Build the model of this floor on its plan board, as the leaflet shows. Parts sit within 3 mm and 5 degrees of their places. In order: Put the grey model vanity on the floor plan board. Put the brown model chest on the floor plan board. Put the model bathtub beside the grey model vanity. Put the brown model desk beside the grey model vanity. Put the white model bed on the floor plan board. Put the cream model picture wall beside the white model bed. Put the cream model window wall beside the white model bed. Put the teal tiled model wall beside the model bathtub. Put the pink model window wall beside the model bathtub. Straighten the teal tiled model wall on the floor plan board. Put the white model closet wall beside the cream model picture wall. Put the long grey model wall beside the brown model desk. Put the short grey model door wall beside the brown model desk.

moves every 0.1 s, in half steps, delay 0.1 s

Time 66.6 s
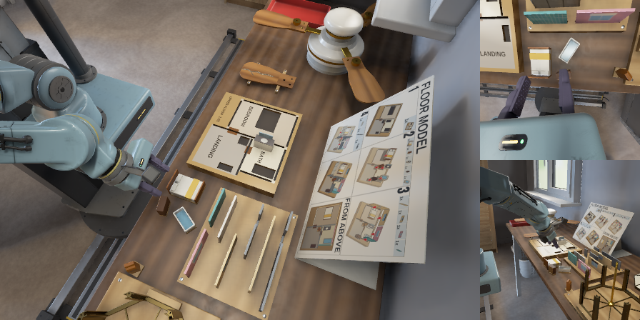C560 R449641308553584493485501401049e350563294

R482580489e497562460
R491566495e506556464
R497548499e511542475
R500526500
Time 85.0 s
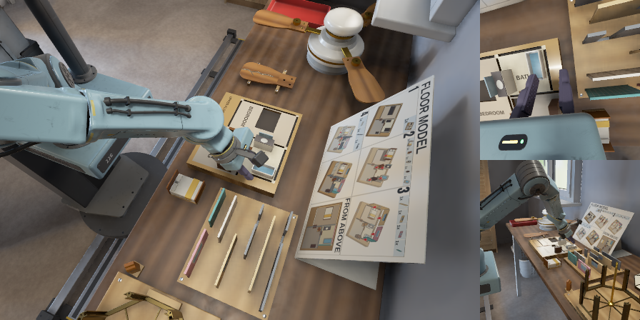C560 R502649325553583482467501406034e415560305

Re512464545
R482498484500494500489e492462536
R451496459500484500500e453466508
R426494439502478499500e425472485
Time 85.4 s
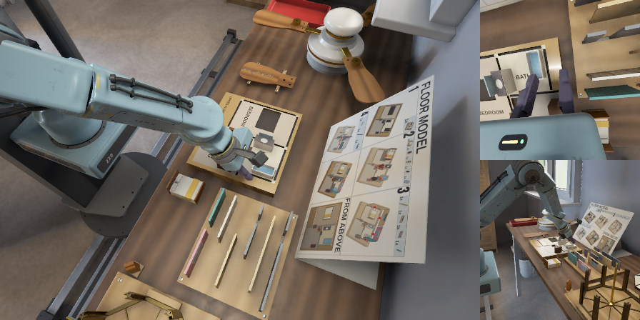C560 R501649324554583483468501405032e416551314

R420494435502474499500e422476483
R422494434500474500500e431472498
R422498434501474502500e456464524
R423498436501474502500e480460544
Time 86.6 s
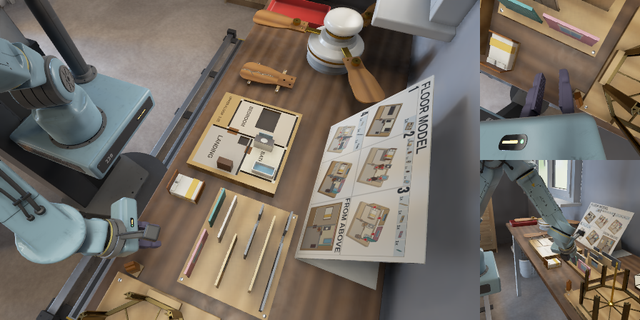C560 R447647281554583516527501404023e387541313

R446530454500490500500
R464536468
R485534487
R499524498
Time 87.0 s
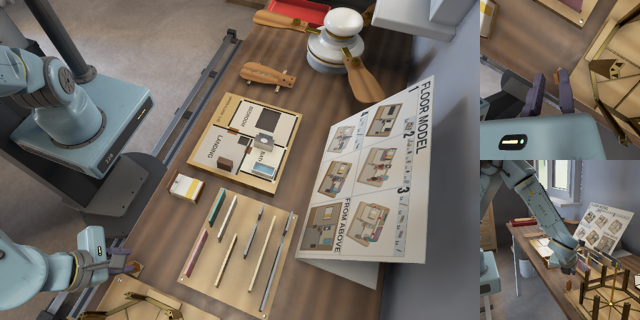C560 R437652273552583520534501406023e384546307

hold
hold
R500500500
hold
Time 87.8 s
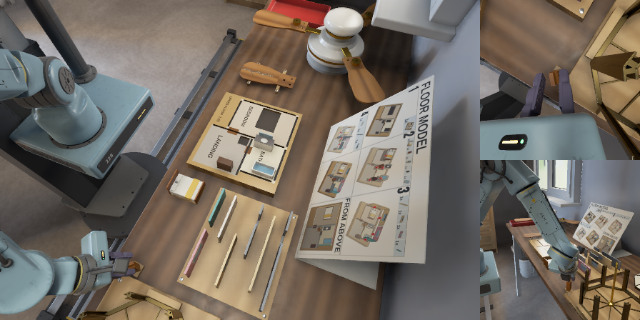C560 R437659273552583519533501406023e384550303

R500536504e494524476
R497526503
R497514503
R499506503
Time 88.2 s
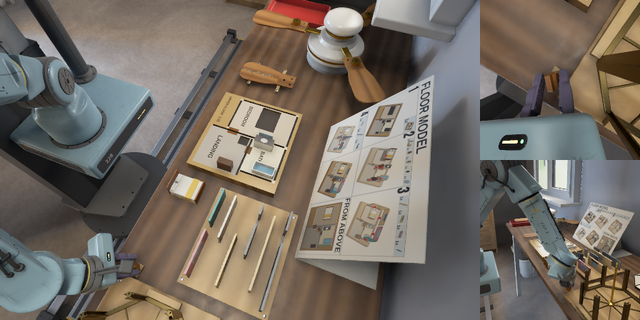C560 R436665274552583519533501406023e383553300

hold
hold
R500498500500500500486
hold
R500500500
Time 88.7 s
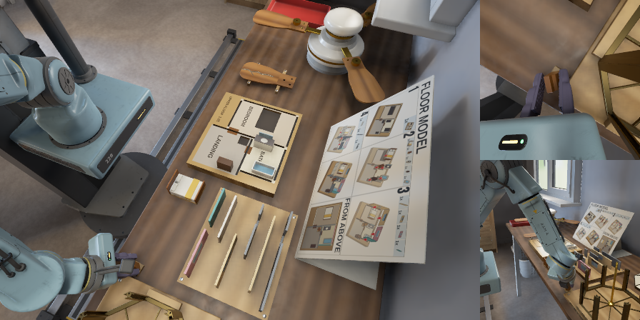C560 R436665274552583519533501406021e383554299

hold
hold
hold
R500498500
R500488500
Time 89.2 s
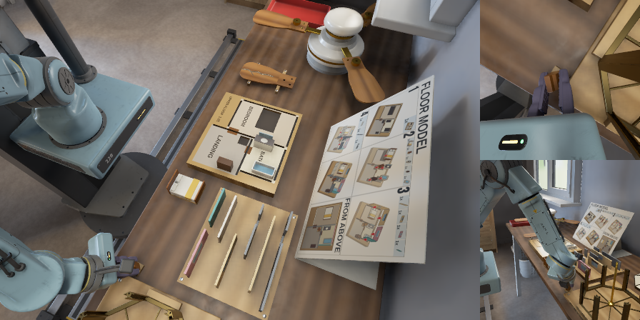C560 R436665274552583519533501406016e383553299

R501474502
R506458508
R515448519
R529442540500510500500
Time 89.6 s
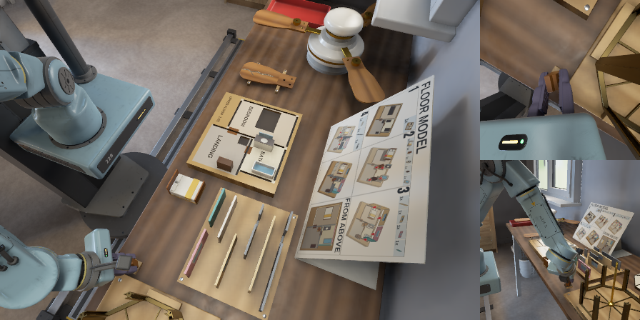C560 R438656276552583519533501406016e384547305

R542448560500520500500
R550462567500528500500
R548476564500532500500
R546484563500536500500
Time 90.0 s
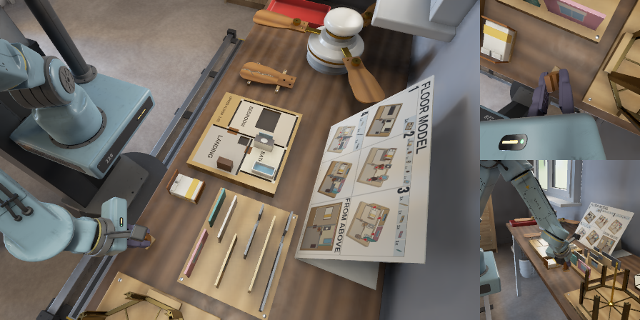C560 R447648287554583511517501402016e386540315

R542488558500534500500
R531494545500526500500e487494506
R519496529499518498500e484502494
R516498521501514497500
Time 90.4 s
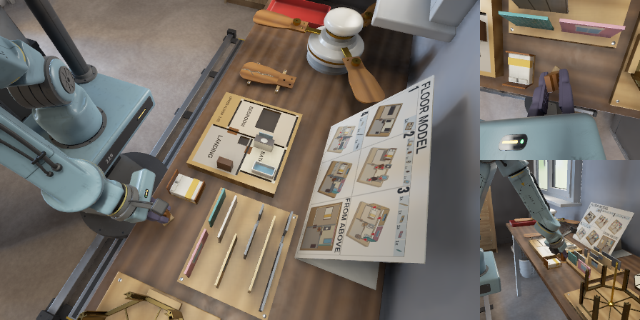C560 R455646298555583498495501400016e386536321

R515498524503512501500
R515498524501514502500e529488526
R518498525500514500500e550482548
R522498530500518500500e564480563
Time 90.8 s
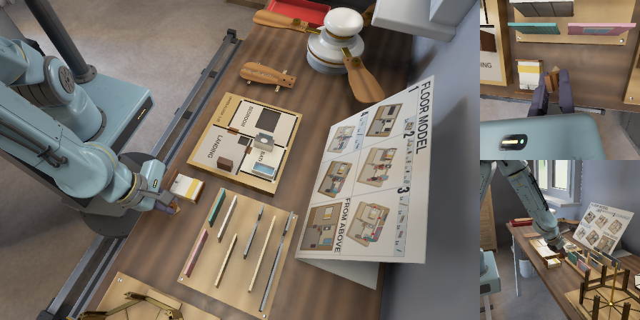C560 R458646304555583493484502401016e390534325

R523494531497520499500e558482566
R520494530499520498500e549486561
R523496531500520500500
R526496534500520500500
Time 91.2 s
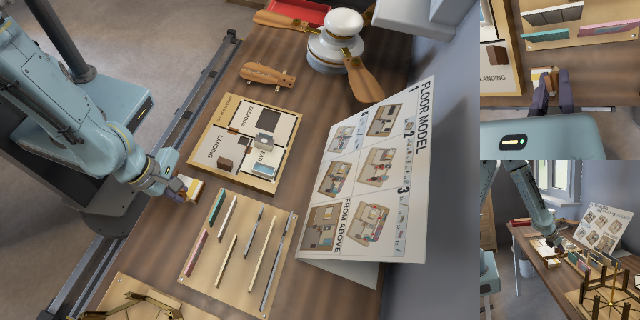C560 R463645310554583486472502404016e399531335

R525496535500522500500
R525496535500522500500
R525496537500522500500
R525496535500520500500
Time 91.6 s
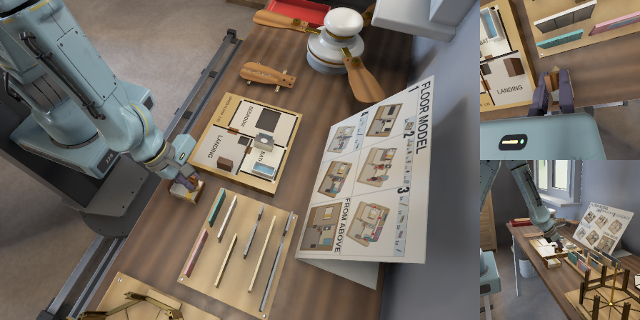C560 R468644317550583477457501410016e409530348

R525496535500520500500
R525496535500520500500
R525496537500520500500
R525496535500520500500
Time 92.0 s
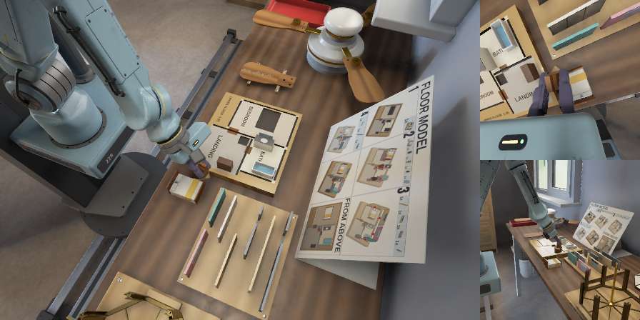C560 R474643326546583469442502419016e417530366

R525496535498520501500
R525496537498522501500
R524498539500522500500
R524496539500522500500
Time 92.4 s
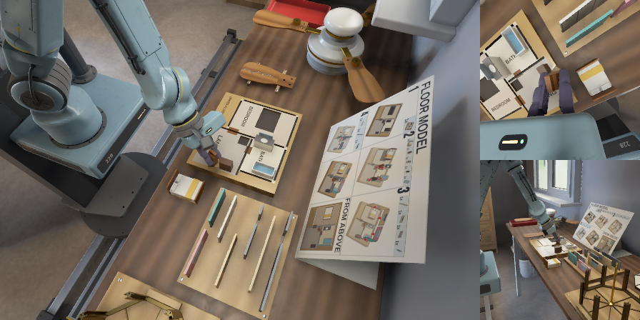C560 R479643332540583462431501428016e422532379

R527498540500522500500
R533498549500526500500
R535500554500530500500
R542506564498532501500e523566624
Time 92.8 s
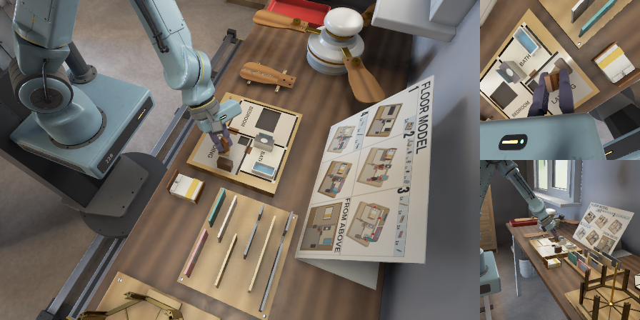C560 R485642342533584456418501442016e427538399

R546516569498532501500
R543532566498522501500
R535544554500512500500
R522546534
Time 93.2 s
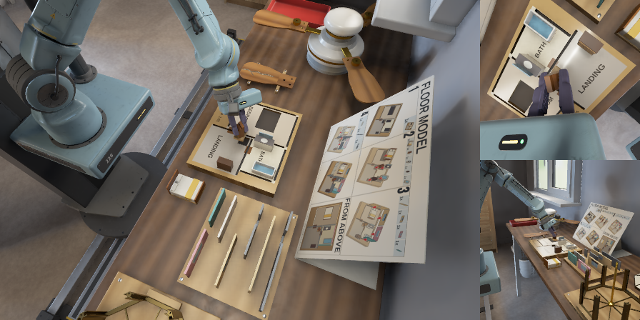C560 R495647356523583450409500459016e432554422

R511542515
R503532503
R500524500
R498512501
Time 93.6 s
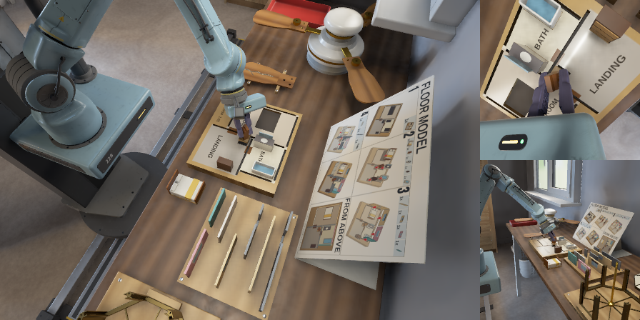C560 R497655359523583450408501460016e437561426

hold
hold
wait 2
R499504498498500501500
R499508498
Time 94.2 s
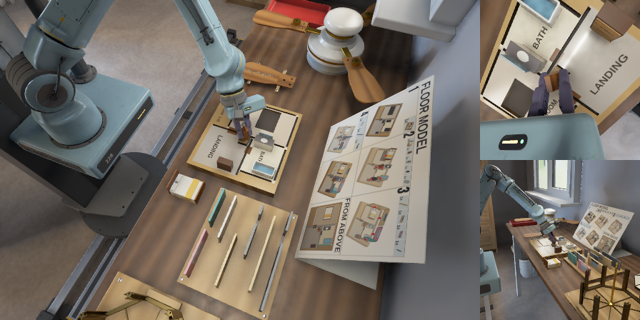C560 R497656359523583450408501460016e438561426

R500510500
R498510501
R498512501
R500512500
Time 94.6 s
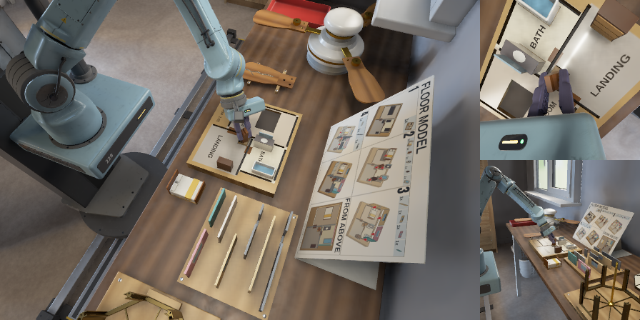C560 R496658359522583449408500460016e438563426

R502512499
R500508500
R500500500
hold
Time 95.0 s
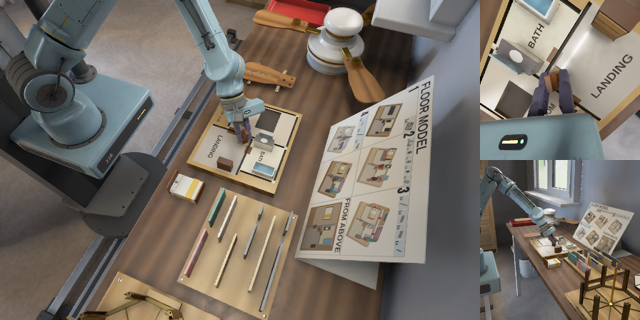C560 R496660359522583449408500460016e439563426

hold
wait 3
R500500500500500500510
R500500500500500500506
hold
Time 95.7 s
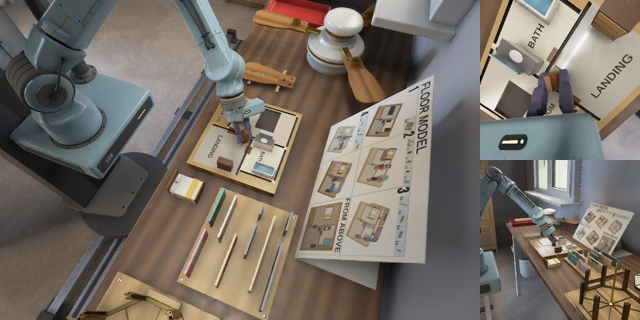C560 R496660359522583449408500460021e439563426

hold
hold
hold
R497500499
R495490498
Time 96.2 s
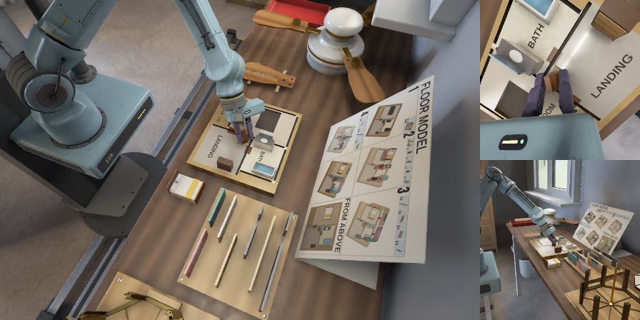C560 R496660359522583449408500460022e439563426

R497476499
R500456500
R500440500
R491426491
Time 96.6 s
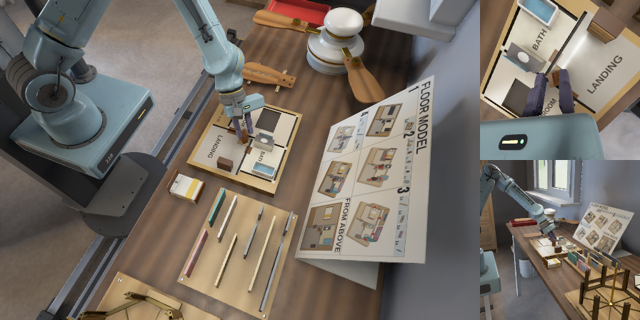C560 R496651359522583449408500460022e435558426

R479418477500496500540
R464432459500486500540e454434457
R454456446500474500540
R448474438500468500537
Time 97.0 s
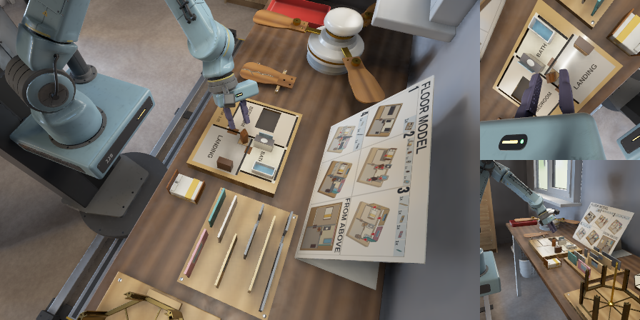C560 R489637351528583452413500450042e425544416

R446484439500466500500
R450492443500466500500
R455496448500468500500
R459498453500470500500
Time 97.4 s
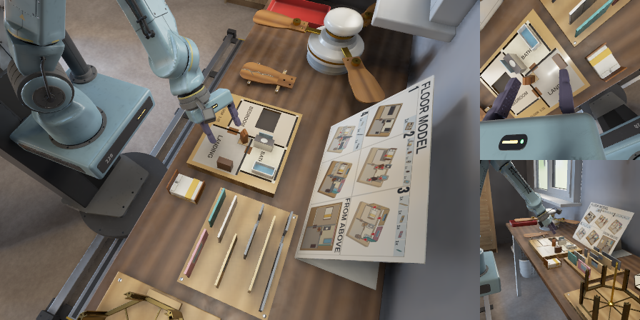C560 R479634340538583459426500432066e418533398

R463502462500476500500
R469504466502480499500e472482429
R470504467502480499500e476486436
R469506466500478500500e475490435
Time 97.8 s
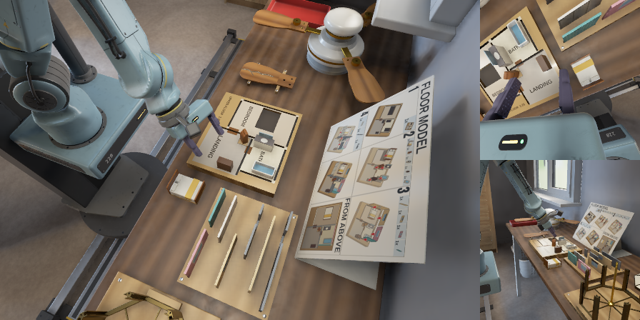C560 R471635331545583468441501419066e409526376

R470510467500480500500e481494443
R472514471500480500500e488498448
R470518467500480500500e498502452
R462538460501476502500e522512451
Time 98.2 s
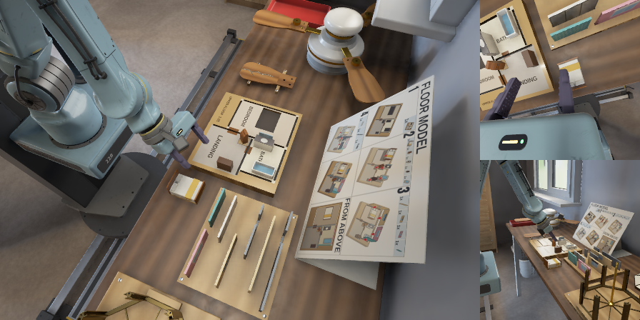C560 R465637325550583474453501412066e406525367

R461558458501476502500e549526447
R471570469500486500500e569538454
R484568483e575544466
R494554492500500500500e561538479
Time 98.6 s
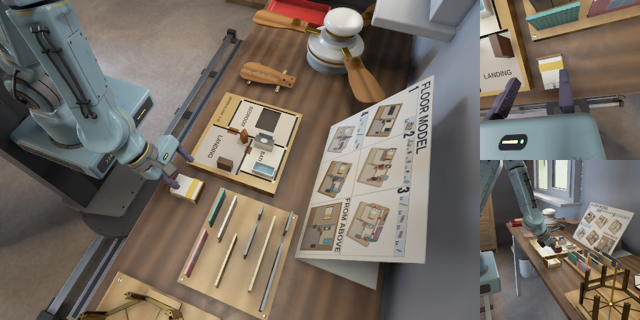C560 R458651318552583481465501406066e419533355

R497536497
R500516500
hold
hold
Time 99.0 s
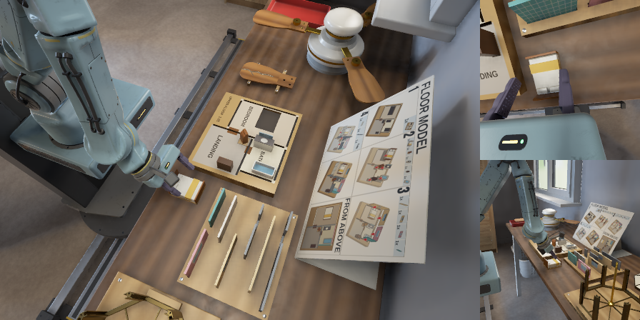C560 R457656317552583481465501406066e425536353

R500500500
R500514500
R501530502
R501544502
R502548504
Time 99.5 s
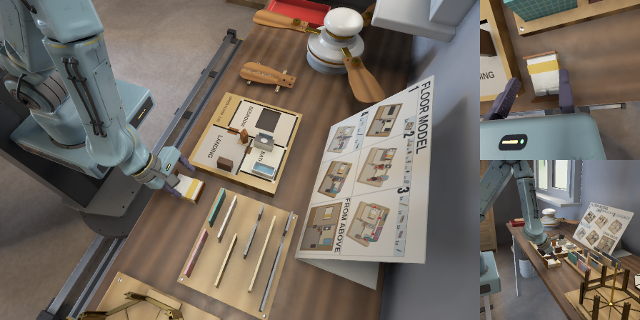C560 R458660317552583481465501406066e431541351

R502538504500498500500
R501524506
R499510503
R501504502
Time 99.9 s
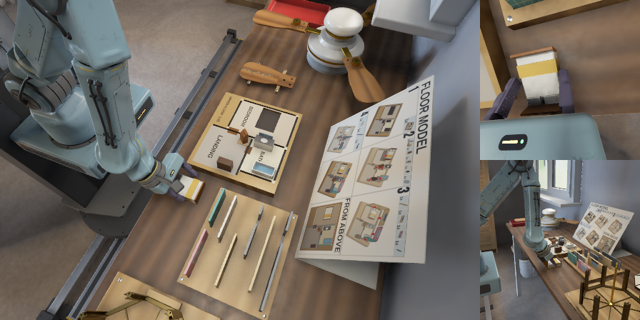C560 R458668318552583482465501406066e437547350

hold
R500500500500500500486
hold
hold
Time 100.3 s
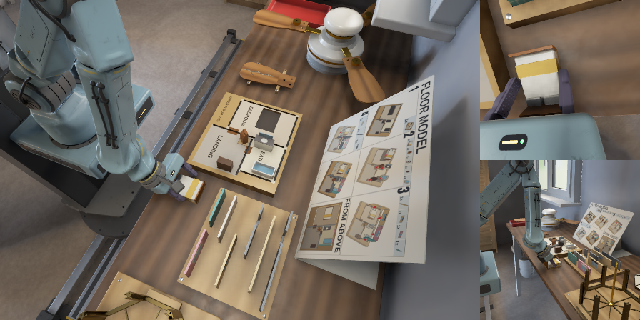C560 R458668318552583482465501406059e437547350

hold
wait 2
R500492500500500500493
R500480500500500500504
R503462503
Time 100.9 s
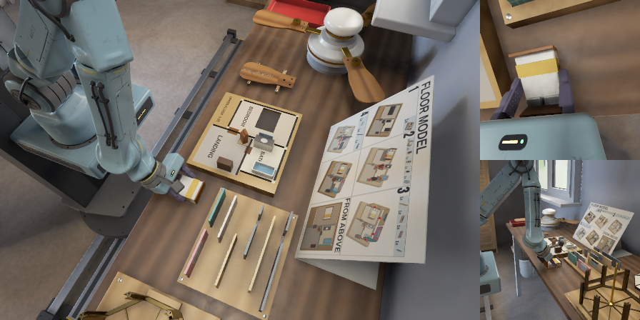C560 R458667318552583482465501406057e435545351

R506446508
R516436521500508500500
R532432538500518500500
R541444547500528500500
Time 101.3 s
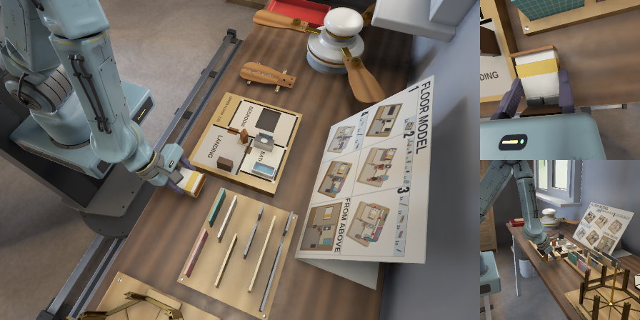C560 R460655321552583479461501408057e423534361

R538460546500534500500
R537476543500536500500
R534482542500534500500
R533488540500532500500
